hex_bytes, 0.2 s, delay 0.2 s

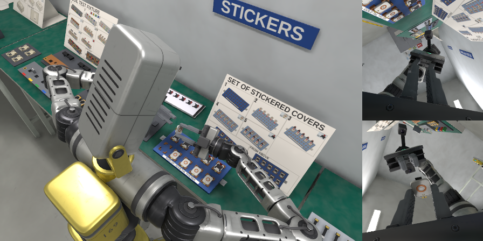R -1 701 550, -87 -4 49, -39 65 -65, 29. L -40 720 620, 74 18 -64, 58 -65 49, 14. Base. Camera 899, 0 76 65, 100 0 0

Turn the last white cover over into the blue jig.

85684185167190478EC1996A82C71893A9028EFDF8800800800
